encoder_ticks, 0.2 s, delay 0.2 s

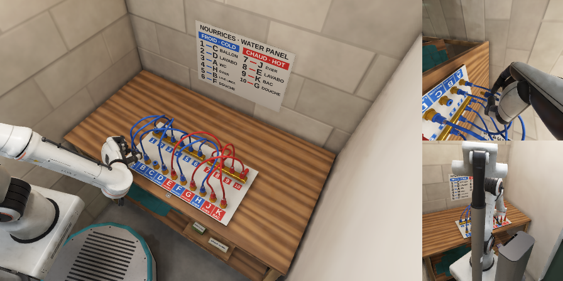R joints 69 7 138 -89 -86 -8, 405 -244 199, 81 -19 -56, 20 98 -4, 1, tips 26 49 155, 26 80 157, 9 64 89, -14 61 79, -31 59 72. Torso joints 587. Base. Camera -133 -710 1124, 58 14 -80, 24 -97 0
2836,2129,3616,1035,1071,1957,1,26,49,155,26,80,157,9,64,89,-14,61,79,-31,59,72,587,0,0,2048

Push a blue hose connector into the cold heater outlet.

2825,2293,3581,1163,1152,1799,1,28,72,142,31,58,143,9,63,89,-14,61,79,-30,59,72,587,0,0,2048
